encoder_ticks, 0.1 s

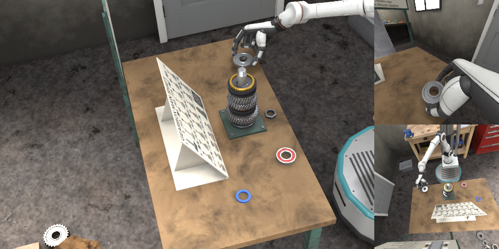R joints 39 18 94 31 30 -8, 695 -351 49, 47 33 -82, 58 -82 0, 54, tips 22 15 177, 21 118 178, 9 64 89, -14 61 79, -31 60 72. Torso joints 237. Camera 1065 1255 1510, -4 -66 -75, -98 15 -9
2486,2251,3123,2404,2386,1953,54,22,15,177,21,118,178,9,64,89,-14,61,79,-31,60,72,237

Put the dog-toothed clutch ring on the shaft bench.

2485,2262,3143,2450,2355,1921,39,25,49,172,25,84,173,9,63,90,-14,61,79,-31,60,72,238
